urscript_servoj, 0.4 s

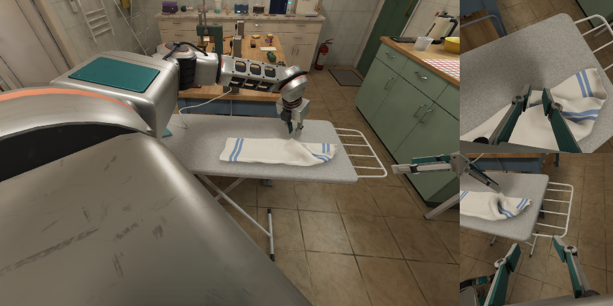R joints 82 11 -80 53 -98 67 -54, 740 26 1009, 22 61 -77, 94 -34 0, 72. L joints 88 48 -101 80 -123 68 25, 716 391 931, 40 1 -91, 9 -100 3, 28. Torso joints 340. Camera 93 63 1431, 46 55 -69, 77 -64 0
servoj([1.4254, 0.1977, -1.4044, 0.9257, -1.7020, 1.1716, -0.9379]) # right
rq_move(127) # right
servoj([1.5435, 0.8394, -1.7680, 1.4035, -2.1416, 1.1917, 0.4304]) # left
rq_move(206) # left
set_torso([0.340])

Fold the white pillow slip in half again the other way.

servoj([1.4250, 0.1971, -1.4039, 0.9237, -1.7011, 1.1720, -0.9400]) # right
servoj([1.4951, 0.8094, -1.7621, 1.3435, -2.1211, 1.1704, 0.4344]) # left
